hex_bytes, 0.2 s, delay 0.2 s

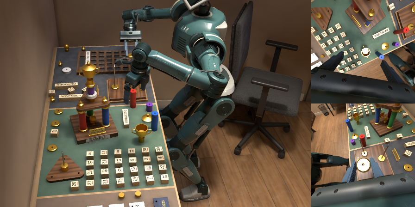R -86 1003 1753, 10 71 -70, -99 0 -13, 40. L -49 926 1289, -12 99 7, 54 0 84, 110. Base. Camera 1202, 2 60 80, 100 -4 0

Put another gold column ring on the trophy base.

7D980082F800800800BB1800800800800800800000800800800
